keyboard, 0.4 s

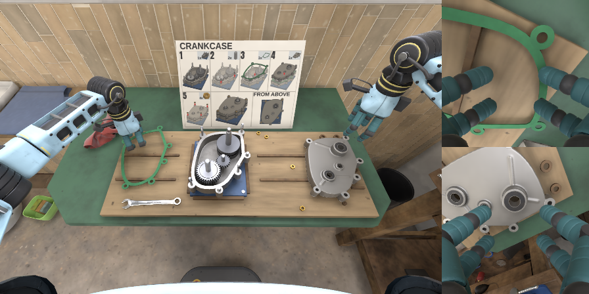R 381 437 371, 0 100 0, 51 0 86, 48, tips 19 -32 131, 19 32 131, -19 32 131, -19 -32 131. L -289 571 423, 4 100 1, -39 0 92, 38, tips 19 28 112, 19 -27 112, -19 -27 112, -19 27 112. Base. Head 0 55. Camera 606, 0 82 57, 100 0 0

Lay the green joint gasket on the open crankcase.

L> a16 r2 w4 q9 j1 middle 0 -1 0
